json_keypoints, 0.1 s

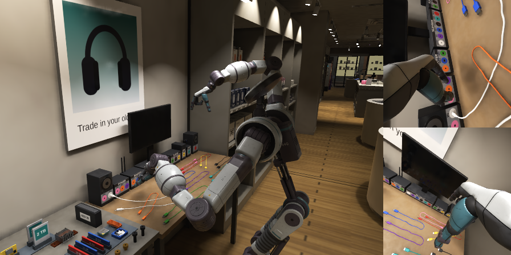R 584 -140 508, 0 0 -100, 100 0 0, 85, tips 21 -14 152, 22 129 153, 8 55 93. L 734 388 103, 56 45 -70, -55 83 9, 16, tips 22 -33 154, 23 -83 155, 9 -55 93. Base. Camera -321 1540 835, 49 -84 -24, -86 -50 1
{"right": {"points": [584.6, -140.3, 628.1, 531.7, -140.3, 508.2, 637.1, -140.4, 508.1], "thumb": [21.4, -13.9, 151.8], "index": [21.8, 129.4, 152.6], "middle": [8.4, 54.5, 93.2]}, "left": {"points": [667.2, 334.0, 187.1, 724.2, 402.7, 104.8, 744.1, 372.7, 101.6], "thumb": [21.6, -32.5, 153.6], "index": [23.0, -83.5, 154.8], "middle": [8.7, -54.7, 93.0]}, "base": [0.0, 0.0, 0.000]}

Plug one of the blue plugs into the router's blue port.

{"right": {"points": [584.1, -140.9, 628.3, 531.2, -140.8, 508.3, 636.9, -140.9, 508.3], "thumb": [21.2, -13.5, 151.9], "index": [21.7, 129.5, 152.6], "middle": [8.4, 54.5, 93.1]}, "left": {"points": [654.3, 274.7, 192.2, 695.0, 350.4, 106.6, 721.3, 325.9, 105.0], "thumb": [21.6, -32.0, 152.9], "index": [23.1, -83.5, 154.6], "middle": [8.6, -54.8, 93.1]}, "base": [0.0, 0.1, 0.000]}
